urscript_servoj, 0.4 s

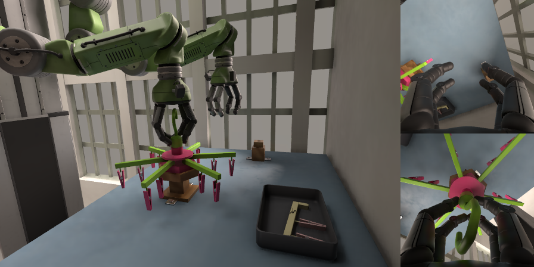R joints -44 16 40 48 133 131 -62, 445 158 148, -1 0 -100, -52 -85 0, 23, tips 18 -20 146, 18 19 146, -18 6 142, -18 -7 142. L joints 33 -11 70 51 55 -141 -82, 443 430 184, 0 0 -100, 25 97 0, 52, tips 19 34 147, 18 -34 147, -18 -34 147, -18 34 146. Torso joints 802. Base. Camera 837 -264 283, -57 79 -21, 81 58 -5
servoj([-0.7710, 0.2730, 0.7034, 0.8305, 2.3176, 2.2795, -1.0790]) # right
rq_move(209) # right
set_thumb([0.018, -0.020, 0.146]) # right
set_index([0.018, 0.019, 0.146]) # right
set_middle([-0.018, 0.006, 0.142]) # right
set_ring([-0.018, -0.007, 0.142]) # right
servoj([0.5727, -0.1910, 1.2130, 0.8918, 0.9655, -2.4691, -1.4330]) # left
rq_move(150) # left
set_thumb([0.019, 0.034, 0.147]) # left
set_index([0.018, -0.034, 0.147]) # left
set_middle([-0.018, -0.034, 0.147]) # left
set_ring([-0.018, 0.034, 0.146]) # left
set_torso([0.802])
set_base([0.000, 0.000, 0.0000])

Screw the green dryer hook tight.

servoj([-0.7640, 0.3875, 0.5232, 0.9113, 2.3121, 2.2905, -0.1598]) # right
rq_move(240) # right
set_thumb([0.018, -0.009, 0.142]) # right
set_index([0.018, 0.004, 0.141]) # right
set_middle([-0.018, 0.005, 0.141]) # right
set_ring([-0.018, -0.004, 0.141]) # right
rq_move(149) # left
set_middle([-0.018, -0.034, 0.146]) # left
